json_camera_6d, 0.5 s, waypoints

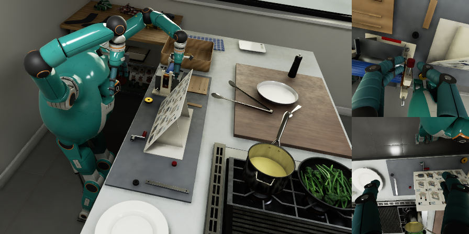R -233 -141 1221, -10 77 62, 18 -60 78, 126, tips 0 -75 146, 12 74 147, -12 74 147. L 3 -248 1768, -10 78 62, -4 62 -78, 26, tips 0 22 146, 12 -21 147, -12 -21 147. Base. Camera 1078, 10 -78 -62
{"right": {"position": [-0.233, -0.141, 1.221], "rotation": [-0.979, -0.189, 0.077, 0.178, -0.603, 0.778], "gripper": 0.126, "thumb": [0.000, -0.075, 0.146], "index": [0.012, 0.074, 0.147], "middle": [-0.012, 0.074, 0.147]}, "left": {"position": [0.003, -0.248, 1.768], "rotation": [0.994, 0.106, 0.027, -0.045, 0.622, -0.782], "gripper": 0.026, "thumb": [0.000, 0.022, 0.146], "index": [0.012, -0.021, 0.147], "middle": [-0.012, -0.021, 0.147]}, "base": [0.000, 0.000, 0.000]}

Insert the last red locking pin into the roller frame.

{"right": {"position": [-0.233, -0.141, 1.221], "rotation": [-0.979, -0.189, 0.077, 0.178, -0.603, 0.778], "gripper": 0.126, "thumb": [0.000, -0.075, 0.146], "index": [0.012, 0.074, 0.147], "middle": [-0.012, 0.074, 0.147]}, "left": {"position": [0.023, -0.248, 1.773], "rotation": [0.994, 0.106, 0.027, -0.045, 0.622, -0.782], "gripper": 0.026, "thumb": [0.000, 0.023, 0.146], "index": [0.012, -0.021, 0.147], "middle": [-0.012, -0.021, 0.147]}, "base": [0.000, 0.000, 0.000]}
